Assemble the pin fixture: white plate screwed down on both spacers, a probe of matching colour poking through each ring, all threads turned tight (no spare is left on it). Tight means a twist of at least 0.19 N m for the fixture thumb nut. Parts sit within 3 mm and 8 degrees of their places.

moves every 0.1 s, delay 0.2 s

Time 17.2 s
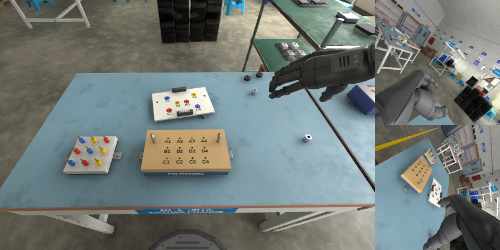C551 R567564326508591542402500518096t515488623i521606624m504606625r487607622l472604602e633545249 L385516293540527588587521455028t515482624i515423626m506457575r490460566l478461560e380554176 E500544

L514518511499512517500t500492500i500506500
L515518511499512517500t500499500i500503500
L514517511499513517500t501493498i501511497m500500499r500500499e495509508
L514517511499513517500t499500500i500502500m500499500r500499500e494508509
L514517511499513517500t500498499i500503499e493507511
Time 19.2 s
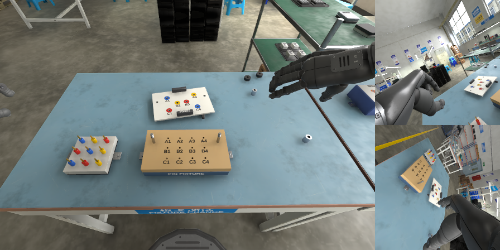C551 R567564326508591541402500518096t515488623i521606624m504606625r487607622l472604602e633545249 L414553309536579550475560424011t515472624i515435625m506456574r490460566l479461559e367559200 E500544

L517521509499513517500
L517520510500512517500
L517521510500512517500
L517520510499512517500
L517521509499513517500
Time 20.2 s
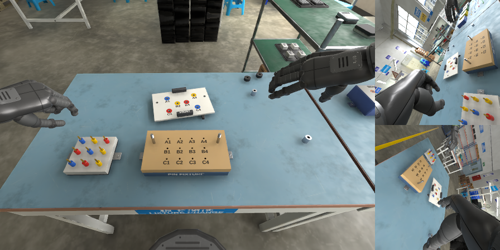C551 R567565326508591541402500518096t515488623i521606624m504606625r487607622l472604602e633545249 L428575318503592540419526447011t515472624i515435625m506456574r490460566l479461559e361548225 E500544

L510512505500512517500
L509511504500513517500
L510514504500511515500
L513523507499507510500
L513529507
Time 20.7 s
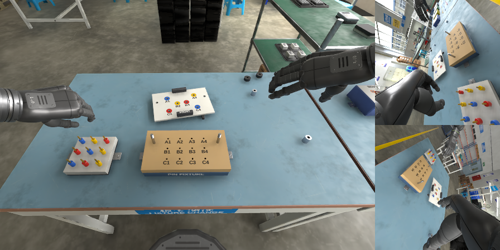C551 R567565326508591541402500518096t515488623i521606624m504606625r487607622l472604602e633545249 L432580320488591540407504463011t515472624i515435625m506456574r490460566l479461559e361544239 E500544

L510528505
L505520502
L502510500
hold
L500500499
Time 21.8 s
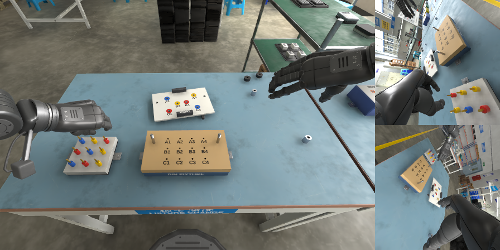C551 R567565326508591541402500518096t515488623i521606624m504606625r487607622l472604602e633545249 L436594323485591540406500466011t515472624i515435625m506456574r490460566l479461559e362545245 E500544

L500525500
L500522500
L500514500
hold
L500500499
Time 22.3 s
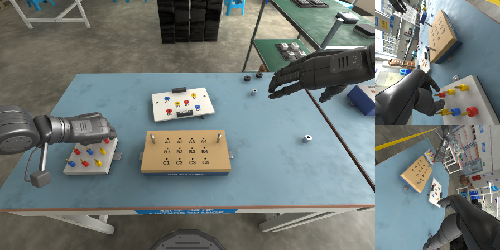C551 R567565326508591541402500518096t515488623i521606624m504606625r487607622l472604602e633545249 L436605323485591540406500465011t515472624i515435625m506456574r490460566l479461559e363547246 E500544

hold
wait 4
L500498500
hold
hold
hold
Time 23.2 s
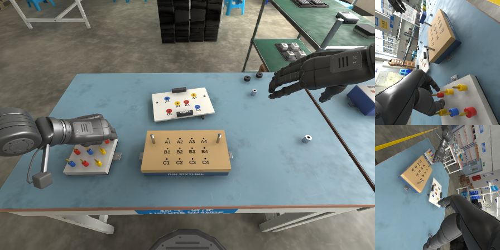C551 R567565326508591541402500518096t515488623i521606624m504606625r487607622l472604602e633545249 L436605323485591540406500466011t515472624i515435625m506456574r490460566l479461559e363547246 E500544

Lt500496500i500503500
Lt500495500i500504500
hold
Lt500496500i500504500
Lt500496500i500504500
Lt500496500i500504500
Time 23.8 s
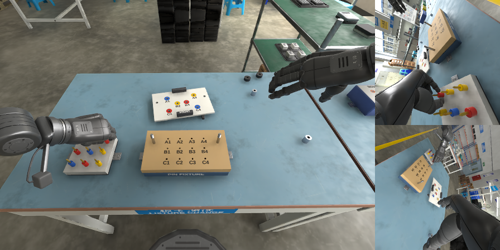C551 R567565326508591541402500518096t515488623i521606624m504606625r487607622l472604602e633545249 L436605323485591540406500466003t515466624i515439625m506457574r490460566l479461559e363547246 E500544

Lt500500499i500501500
Lt501495498i501505498m500500499r500500499
Lt501490497i502510497m500500497r500500497l500500497
Lt501488496i502512495l501500497
L500496499i502511496m500500497r500500497
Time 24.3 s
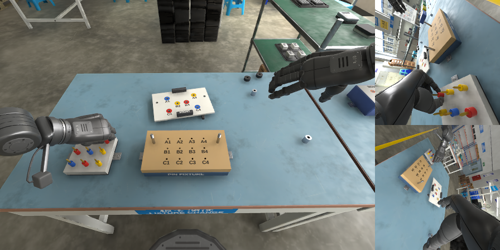C551 R567565326508591541402500518096t515488623i521606624m504606625r487607622l472604602e633545249 L436605323485591540406500466001t515465624i516441625m506456573r490460565l479461559e363547246 E500544

L500487499t501488496i502512496m500500497r500500497l501499498
L504476499i502511496m500500497l500500498
L514467498m500500497r500500497l500500498e501490508
L527465496500503500500m500500497r500500497l500500498
L539468494500509500500
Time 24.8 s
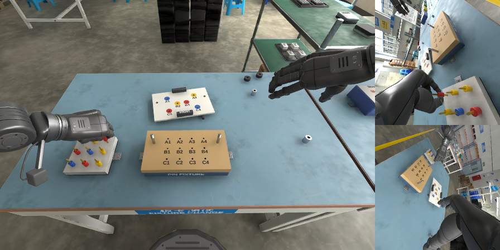C551 R567565326508591541402500518096t515488623i521606624m504606625r487607622l472604602e633545249 L438598322486591540406500465000t515464624i516442625m506456568r490460561l479461555e363545247 E500544

L547474493500514500500m500500497r500499498l500499498
L553477492500515500500
L556478492500514500500e521481546
L558478492500513500500m500499498r499499499l500499499
L557478492500513500500
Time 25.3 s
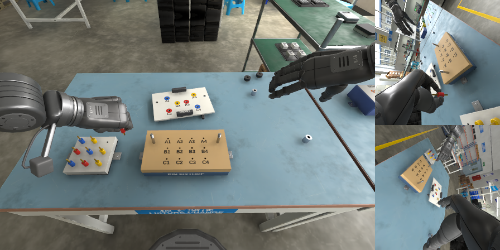C551 R567564326508591541402500518096t515488623i521606624m504606625r487607622l472604602e633545249 L463584319494591542401500486000t515464624i516442625m507456565r491459558l479459552e369539264 E500544

L557478491500513500500
L556479491500514499500r500499499e536481541
L554483492500515499500e537482537
L549492493500515499500
L542508493501511499500
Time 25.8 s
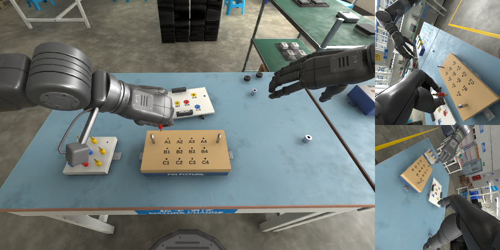C551 R567565326508591541402500518096t515488623i521606624m504606625r487607622l472604602e633545248 L488575315502591542400500507001t515464624i516442625m507455563r490458556l478459551e386529285 E500544

L533524494500506499500
L521537496
L511539498
L504534498
L500523498501500500500e503512504
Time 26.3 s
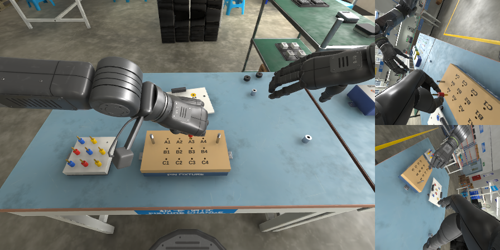C551 R567565326507591541402500518096t515488623i521606624m504606625r487607622l472604602e633545248 L502587313507591541401500517001t515464624i516442625m507455563r490458556l478459551e398534296 E500544

L499511498
Lt502489496r500499499
hold
hold
R499499499
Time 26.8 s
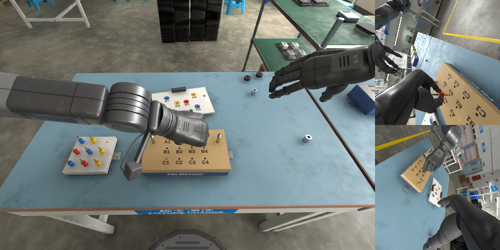C551 R567564326507591541402500518096t515488623i521606624m504606625r487607622l472604602e633545248 L503593312507590542401500517001t516464623i516442625m507455563r490457556l478459551e399537297 E500544

hold
L498499499
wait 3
L499502500
L500504500t502487497i502512496
L500506500t502487496
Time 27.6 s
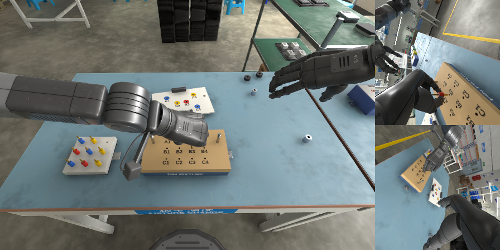C551 R567564326507591541402500518096t515488623i521606624m504606625r487607622l472604602e633545248 L503593312507590542401500517001t516464623i516442625m507455563r490457556l478459551e399537296 E500544

L499505499
L499505499i501514495
L499505499t502488496
hold
hold
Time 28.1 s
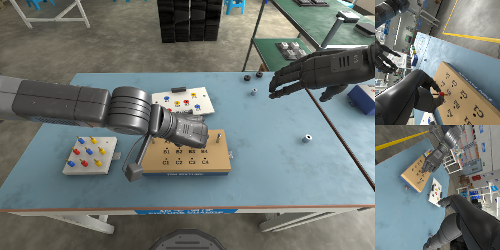C551 R567564326507591541402500518096t515488623i521606624m504606625r487607622l472604602e633545248 L503596313507590542401500517000t516464624i516442625m507455563r490457556l478459551e399539297 E500544

hold
L498503500499500498500t502485495i503516494
L497506501498500496500t503476490i505525489r500500501
L497509501498500496500t503474488i505527487
L498509500t503473488
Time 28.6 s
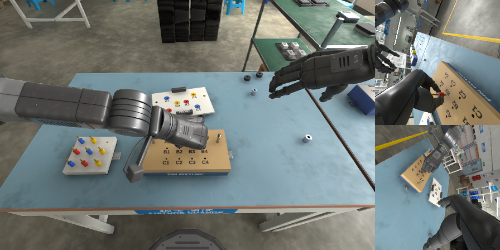C551 R567564326507591541402500518096t515488623i521606624m504606625r487607622l472604602e633545248 L503597313508591541401501517000t516464624i516442625m507455563r490457556l478459551e398541296 E500544

L499506499r499500499
hold
L500505500499500501500
hold
hold
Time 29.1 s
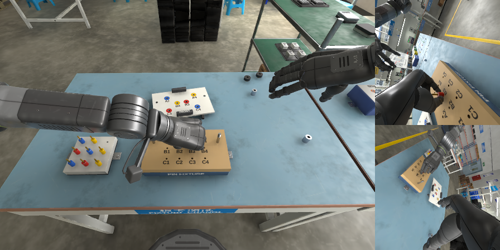C551 R567564326507591541402500518096t515488623i521606624m504606625r487607622l472604602e633545249 L503599313511591540402504517000t515463624i516442625m507455563r489457556l478459551e397543296 E500544

L499504499
L499503499t502486495i502514494
L499501500t501500500i500501500
L499500500t500501500i500499500
L499499500t500501500i500499500
L499495500t500502500i500498500
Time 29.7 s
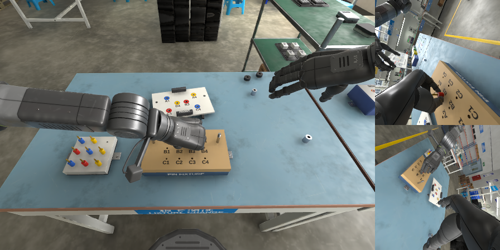C551 R567564326507591541402500518096t515488623i521606624m504606625r487607622l472604602e633545248 L502599313510591540402504517002t515465624i516441625m507455563r489457556l478459551e397542296 E500544

L499489499t500502500i500498500
L499477499t500506500i500495500m500502503r500500503l500501502
L498465499i499496500m500502505r500501504l501502505e496475495
L492456500m500501507r500502507l500501504
L484455500
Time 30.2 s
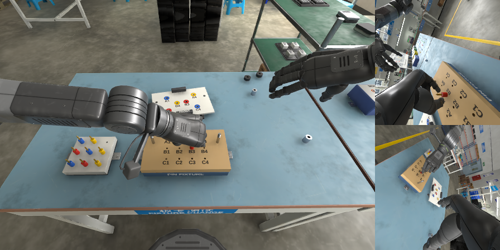C551 R567564326507591541402500518096t515488623i521606624m504606625r487607622l472604602e633545248 L502592313510591540402504517009t515470624i516436625m507457566r490458558l478460553e397537295 E500544

L472464501500497500500r500499503l500500502
L461478503501492500500m500500502r500500502
L451493505501488501500m500500502r500500502l501500502
L445504505501487501500m500500502l501500502e461507460
L443510505501488501500m500500502r500500501
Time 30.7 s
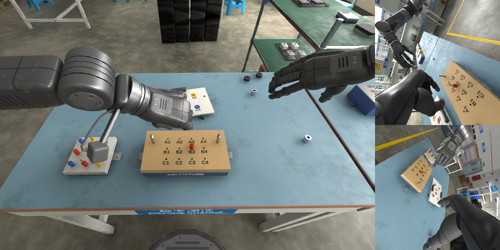C551 R567565326507591541402500518096t515488623i521606624m504606625r487607622l472604602e633545248 L488578315507591541400503509011t515472624i515435625m507457571r490459564l478460557e385531284 E500544

L442512505501488501500m500500502r500501501
L442513505501488502500l500501501
L442513505501488502500
L442513505501489502500
L442514505501489501500
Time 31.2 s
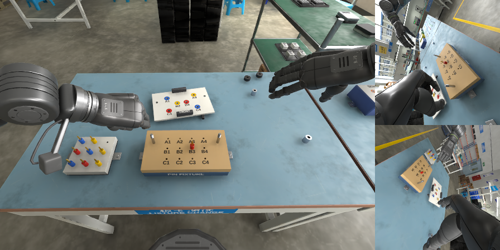C551 R567565326507591541402500518096t515488623i521606624m504606625r487607622l472604602e633545248 L460584318497590543401502488011t515472624i515435625m507457574r490460566l478461559e368539262 E500544

L444513506501487501500
L447514505501485502500
L453516505501487502500
L458520504
L469523503
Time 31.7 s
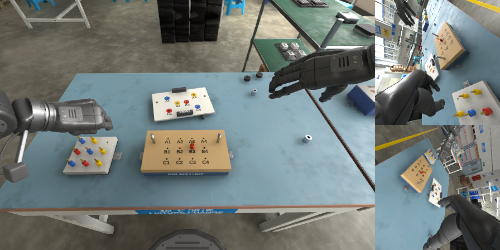C551 R567564326507591541402500518096t515488623i521606624m504606625r487607622l472604602e633545249 L432592321485589543406500467011t515472624i515435625m507457574r490460566l478461559e362545242 E500544

L482526502
L494526501
L500523500
L501516500
hold
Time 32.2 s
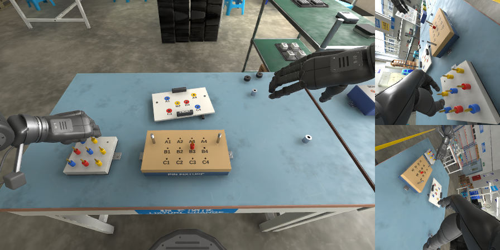C551 R567564326508591541402500518096t515488623i521606624m504606625r487607622l472604602e633545249 L426604322485589543406500466011t515472624i515435625m507457574r490460566l478461559e361547237 E500544

hold
L500499499
hold
hold
hold
L501499500
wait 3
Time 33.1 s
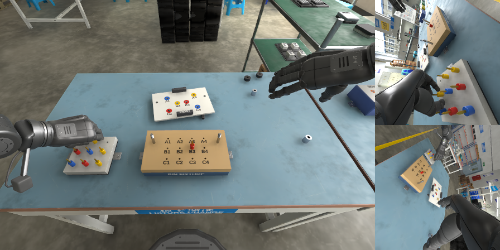C551 R567564326508591541402500518096t515488623i521606624m504606625r487607622l472604602e633545249 L426605322485589543406500466011t515472624i515435625m507457574r490460566l478461559e361547237 E500544

Lt500499500i500502500
L500500500t500496500i500505500
hold
Li501505500
Lt500497500i501505500
Li501505500
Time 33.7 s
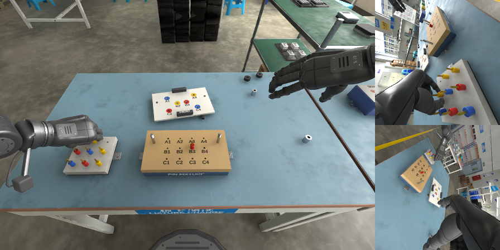C551 R567564326508591541402500518096t515488623i521606624m504606625r487607622l472604602e633545249 L426605322484589543406500466005t515468624i516440626m507457574r490460566l478461559e361547237 E500544

L500499500t500497501i499500500
Lt500501500i500502499
Lt500496499i501507498
Lt501492497i502512496m500500497r500500497l501499498
L500498500t501488496i502514495l501499497
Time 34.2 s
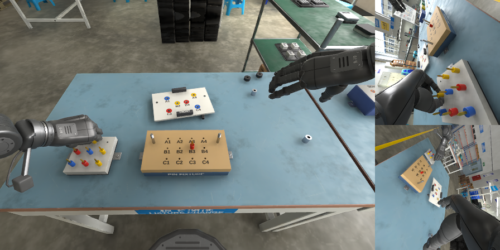C551 R567564326508591541402500518096t515488623i521606624m504606625r487607622l472604602e633545249 L426605322485589543406500466003t515467624i516442626m507457574r490460566l478461559e361547237 E500544

L500489499m500500497r500500497
L501478499m500500497r500500497l501499498
L506465499m500500497r500500497l501499498
L512459500m500500497l500500498
L521463500500503500500m500500497r500500497l500500498
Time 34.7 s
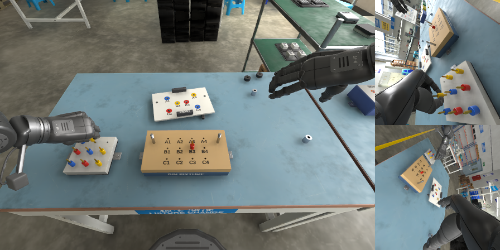C551 R567564326508591541402500518096t515488623i521606624m504606625r487607622l472604602e633545249 L427596322484589543406500466001t515466624i516443625m507457569r490460561l479460555e361547237 E500544

L527472500500507500500
L528482500500513500500m500500497r500499497l500499498e503491522
L527489500500518500500e503490522
L531493500500521500500
L538495499500521500500t500488497m500499498r500499499l500499498
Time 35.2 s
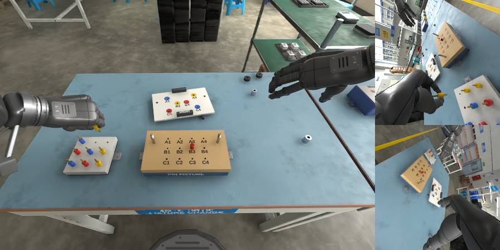C551 R567565326508591541402500518096t515488623i521606624m504606625r487607622l472604602e633545249 L440586322492589545401500484001t515466624i516443625m507457565r490459558l478459552e363543245 E500544

L544495500500521499500
L546495500500521499500
L547495500500522500500t501488496m500499499r500499499
L547495499500522500500e523491544
L547495499500521500500e525492543
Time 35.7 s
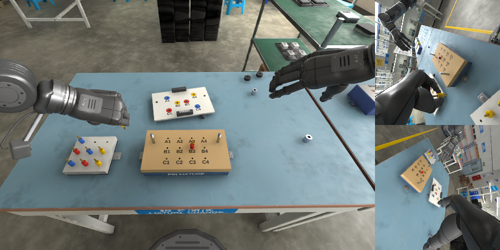C551 R567564326508591541402500518096t515488623i521606624m504606625r487607622l472604602e633545248 L462583322509589545402500520002t515466624i516443625m507455563r490458556l478458551e369539263 E500544

L547495499500521499500e528494542
L547496500500521499500e531499542
L547495500501521499500e534498540
L547494500501521500500
L545495499500521500500
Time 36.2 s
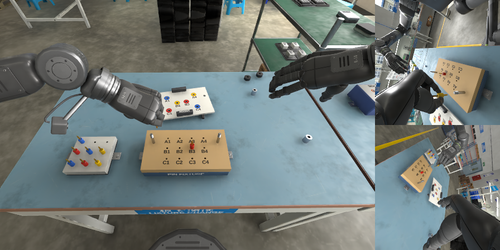C551 R567564326508591541402500518096t515488623i521606624m504606625r487607622l472604602e633545248 L485581321524589539415500553002t515466624i516443625m507455563r490458556l478458551e383537283 E500544

L539497500500521500500
L532499500500521499500
L525501500500519499500
L523505499500517499500e529506518
L525515499500510500500
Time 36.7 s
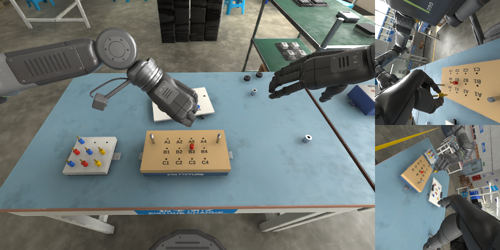C551 R567565326508591541402500518096t515488623i521606624m504606625r487607622l472604602e633545248 L501581321535589529435500576002t515465624i516443625m507455563r490458556l478458551e400540298 E500544

L526526500501504500500
L519529499
L508525499
L500514499500500500500
hold
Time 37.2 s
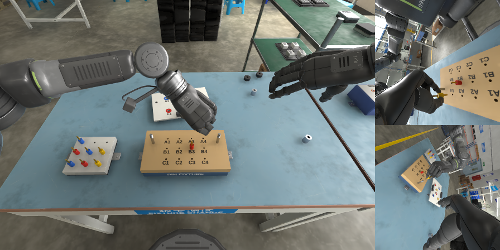C551 R567565326507591541402500518096t515488623i521606624m504606625r487607622l472604602e633545248 L511592321537589526442500582002t515465624i516443625m507455563r490458556l478458551e410545303 E500544

hold
hold
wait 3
L498498499
Lt502488496i502512496r500499500
hold
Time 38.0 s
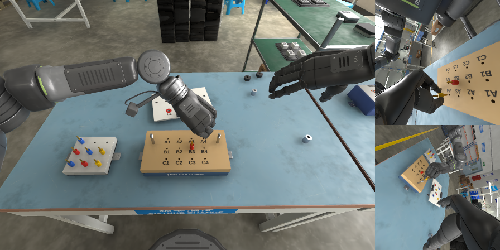C551 R567564326507591541402500518096t515488623i521606624m504606625r487607622l472604602e633545248 L511593321537589526443500582002t515465624i516443625m507455563r490458556l478458551e410546303 E500544

hold
L500501500
L500504500t502488496i502514495
L500506499
L499506499t502487496
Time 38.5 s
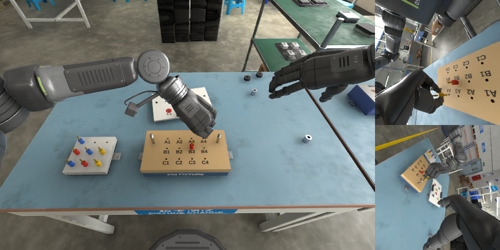C551 R567565326507591541402500518096t515488623i521606624m504606625r487607622l472604602e633545248 L511594321537589526443500582002t515465624i516443626m507455563r490457556l478458551e410547303 E500544

L499505499
L499504499
L499503499
hold
hold
